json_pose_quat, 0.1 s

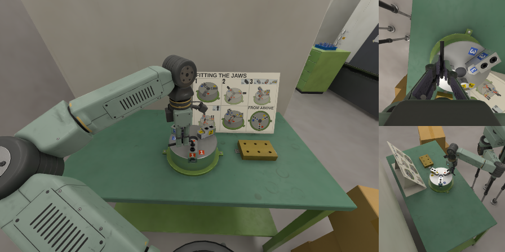R 594 132 162, -1 0 -100, 89 47 -1, 7. Base. Camera 239 20 527, 76 18 -63, 23 -97 0
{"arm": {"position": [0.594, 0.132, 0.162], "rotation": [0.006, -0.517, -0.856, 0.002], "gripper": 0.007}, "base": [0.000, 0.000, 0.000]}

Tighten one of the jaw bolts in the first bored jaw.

{"arm": {"position": [0.614, 0.138, 0.162], "rotation": [0.003, -0.700, -0.714, -0.002], "gripper": 0.000}}
